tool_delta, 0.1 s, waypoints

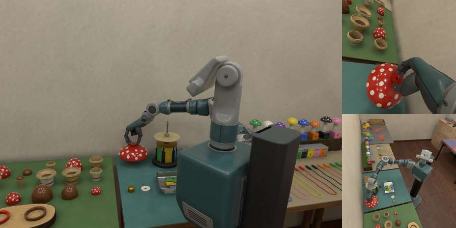R -170 541 1258, -1 100 0, -97 0 26, 25, tips 15 27 124, 24 68 125, 6 65 125, -10 41 58, -21 40 53. Base. Camera 653, 1 29 96, 100 -5 0

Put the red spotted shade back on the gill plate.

R499499426500500500485t502519494i499490497m500491496r500500499l500500500 B500500500
